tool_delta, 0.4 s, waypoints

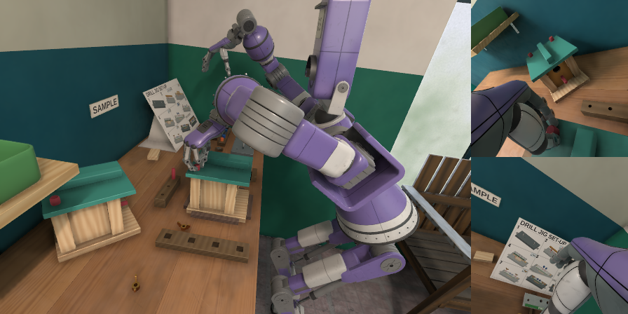R -65 151 1082, 0 100 0, -92 0 38, 96, tips 15 -12 123, 21 106 124, 4 106 125, -13 107 122. L -74 351 622, 1 100 1, 79 -2 61, 9, tips 15 -34 124, 23 -59 125, 6 -58 125, -10 -42 56. Base. Camera 516, 5 45 89, 99 -11 0

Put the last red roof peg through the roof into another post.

R500501500t500500500 L499499503500500500501t500501500i500499500m500499500r500500501 B500500500
